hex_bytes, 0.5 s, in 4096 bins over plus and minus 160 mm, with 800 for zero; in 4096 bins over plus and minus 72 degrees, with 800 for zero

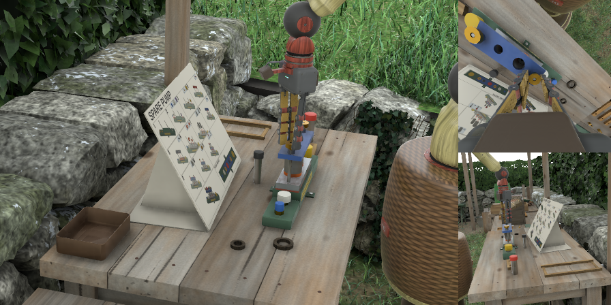R 176 630 1654, 0 100 0, 43 0 -90, 28. Base. Camera 804, 2 38 93, 100 -5 0

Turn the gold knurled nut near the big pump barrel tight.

800800800800800800B48800800800
